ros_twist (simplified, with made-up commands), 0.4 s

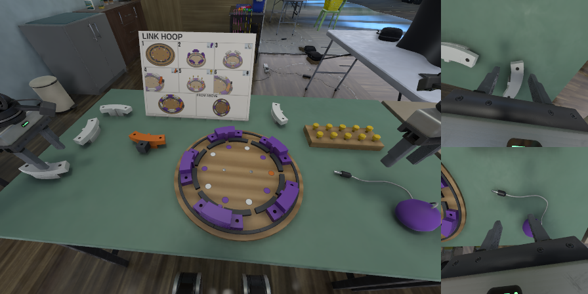R 360 -390 132, 0 -1 -100, 15 -99 1, 54. L 395 470 74, 0 -1 -100, -100 -7 0, 60. Base. Head 2 47. Camera 119 3 417, 68 2 -73, 3 -100 0

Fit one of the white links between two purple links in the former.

right_twist: {linear: {x: 0.000, y: 0.000, z: 0.000}, angular: {x: 0.00, y: 0.00, z: 0.00}}
right_gripper: {position: 0.054}
left_twist: {linear: {x: -0.030, y: 0.093, z: -0.025}, angular: {x: 0.01, y: -0.01, z: -0.04}}
left_gripper: {position: 0.060}
cmd_vel: {linear: {x: 0.000, y: 0.000}, angular: {z: 0.000}}
head: {pan: 0.00, tilt: 0.00}
